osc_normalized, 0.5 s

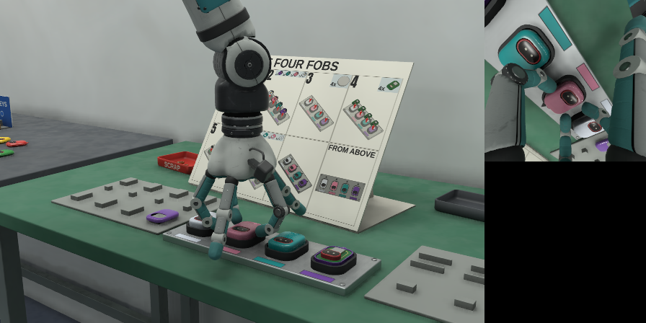R 368 -408 828, 0 0 -100, 28 96 0, 50, tips 0 -33 134, 108 -35 134, 20 27 134, -19 27 134, -108 -35 134. Base. Camera -388 -700 1138, 90 35 -24, 36 -93 -1

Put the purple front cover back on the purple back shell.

[0.004, -0.001, 0.076, 0.000, 0.000, 0.000, 0.36, 0.000, 0.000, 0.000, 0.011, -0.003, -0.013, 0.000, 0.000, 0.000, 0.000, 0.000, 0.000, 0.000, 0.000, 0.000, 0.000, 0.000, 0.000]
